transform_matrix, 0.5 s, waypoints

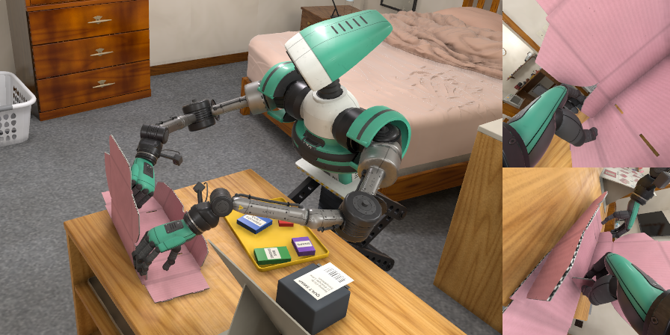R 703 -89 846, 62 -9 -78, 16 99 1, 0, tips 10 40 122, 17 51 124, 6 46 60, -10 43 55, -22 41 51. L 756 174 861, 24 -8 -97, -93 27 -25, 44, tips 15 -17 124, 21 -77 126, 4 -76 125, -12 -77 122, -28 -79 109. Base. Camera 1216 1119 1717, -53 -69 -49, -82 57 7
right matrix: -0.765 0.163 0.623 0.703 0.134 0.987 -0.094 -0.089 -0.630 0.012 -0.776 0.846; gripper: 0.000; thumb: 0.010 0.040 0.122; index: 0.017 0.051 0.124; middle: 0.006 0.046 0.060; ring: -0.010 0.043 0.055; little: -0.022 0.041 0.051
left matrix: -0.279 -0.930 0.241 0.756 -0.960 0.267 -0.081 0.174 0.011 -0.254 -0.967 0.861; gripper: 0.044; thumb: 0.015 -0.017 0.124; index: 0.021 -0.077 0.126; middle: 0.004 -0.076 0.125; ring: -0.012 -0.077 0.122; little: -0.028 -0.079 0.109
base: 0.000 0.000 0.000

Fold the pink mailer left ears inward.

right matrix: -0.781 0.159 0.603 0.705 0.124 0.987 -0.099 -0.091 -0.612 -0.003 -0.791 0.821; thumb: 0.018 0.067 0.110; index: 0.022 0.027 0.110; middle: 0.007 0.045 0.062; ring: -0.010 0.044 0.055; little: -0.021 0.041 0.051
left matrix: -0.466 -0.858 0.216 0.704 -0.885 0.450 -0.122 0.144 0.007 -0.248 -0.969 0.858; thumb: 0.015 -0.017 0.125; index: 0.022 -0.075 0.125; little: -0.028 -0.080 0.109
